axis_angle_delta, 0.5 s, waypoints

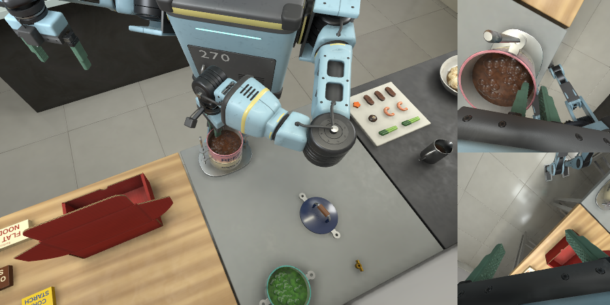R 310 -379 339, 0 0 -100, 0 100 0, 110. L 271 -11 101, -2 0 -100, -66 -75 1, 20. Base. Camera 719 149 817, -46 -12 -88, -24 97 -1

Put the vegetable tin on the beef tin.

right position: 0.0 0.0 0.0; rotation: -0.83 0.46 -0.31 0.4
left position: 3.7 3.0 4.3; rotation: 0.03 0.01 1.00 16.9; gripper: 2.6
base: 0.0 0.0 0.0
